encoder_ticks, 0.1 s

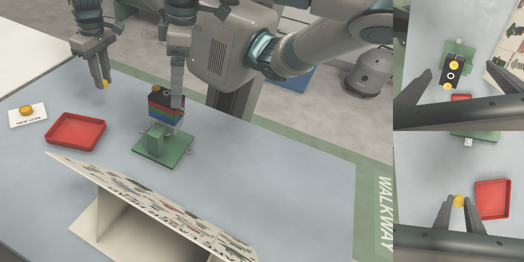R joints 139 28 -127 119 -54 65 -38, 480 -133 991, 0 0 -100, 96 29 0, 26. L joints 143 34 -109 119 -47 83 -153, 419 137 1104, 0 1 -100, 74 67 1, 128. Torso joints 578. Camera 791 497 1495, -54 -41 -73, -68 73 9
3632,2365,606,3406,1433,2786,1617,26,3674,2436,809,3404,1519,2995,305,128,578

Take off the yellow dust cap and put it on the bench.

3566,2454,600,3428,1327,2809,1612,0,3669,2430,817,3410,1523,2985,300,128,578
